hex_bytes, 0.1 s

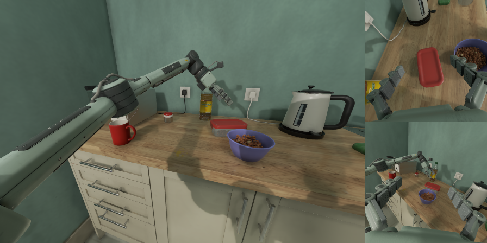R 300 -48 121, -39 7 92, 92 6 39, 116. L 203 105 572, 70 71 3, 3 0 -100, 116. Head 17 20. Camera 1187, 0 34 94, 100 0 0

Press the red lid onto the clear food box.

8008008008008008000008047FB7FA80080080000A800800
